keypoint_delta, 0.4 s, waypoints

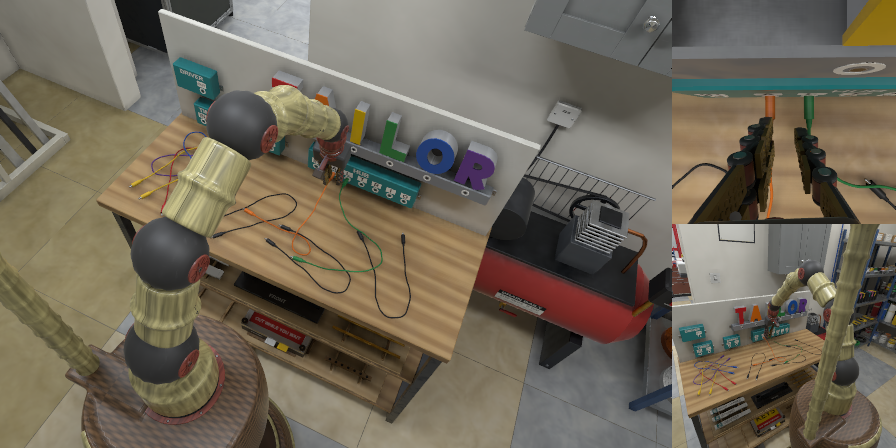R 83 1064 908, 10 97 23, 93 0 -38, 22. Base. Camera 1164, 7 82 57, 100 -9 0

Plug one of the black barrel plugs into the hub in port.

R567502415450502475504502513 B500500500
